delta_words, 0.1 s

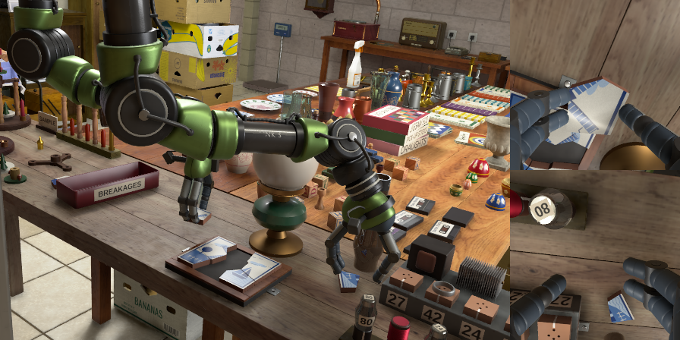R 230 487 858, 0 100 0, -91 0 41, 54, tips 0 -36 145, 12 35 146, -12 35 147. L -84 515 1114, -1 100 1, 33 -1 94, 46, tips 0 31 145, 12 -31 147, -12 -32 147. Base. Camera 1380, 3 34 94, 100 -9 0

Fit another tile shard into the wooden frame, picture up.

R right 0 open 1t500500500i500500500m500500500 L right 70 down 19 near 49 cw 2 close 15t500489498i500509499m500510498 B500500500
